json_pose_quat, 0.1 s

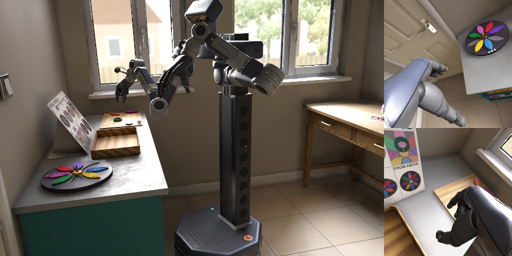R 393 -410 202, 20 4 -98, 21 -98 0, 35, tips 15 13 124, 15 81 126, 6 43 74, -10 40 66, -22 39 59. L 394 296 343, 0 0 -100, -100 0 0, 96, tips 15 12 123, 21 -106 124, 4 -106 125, -13 -107 122, -28 -104 102. Base. Camera 918 1352 547, -47 -84 -28, -87 50 -4
{"right": {"position": [0.393, -0.410, 0.202], "rotation": [0.011, -0.989, -0.105, -0.105], "gripper": 0.035, "thumb": [0.015, 0.013, 0.124], "index": [0.015, 0.081, 0.126], "middle": [0.006, 0.043, 0.074], "ring": [-0.010, 0.040, 0.066], "little": [-0.022, 0.039, 0.059]}, "left": {"position": [0.394, 0.296, 0.343], "rotation": [0.000, 0.707, -0.707, -0.001], "gripper": 0.096, "thumb": [0.015, 0.012, 0.123], "index": [0.021, -0.106, 0.124], "middle": [0.004, -0.106, 0.125], "ring": [-0.013, -0.107, 0.122], "little": [-0.028, -0.104, 0.102]}, "base": [0.000, 0.000, 0.000]}

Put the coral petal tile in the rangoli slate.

{"right": {"thumb": [0.015, 0.012, 0.124], "index": [0.014, 0.081, 0.125], "little": [-0.021, 0.039, 0.059]}, "left": {"position": [0.394, 0.296, 0.344], "rotation": [0.001, 0.707, -0.707, 0.000]}, "base": [-0.011, -0.049, -0.069]}
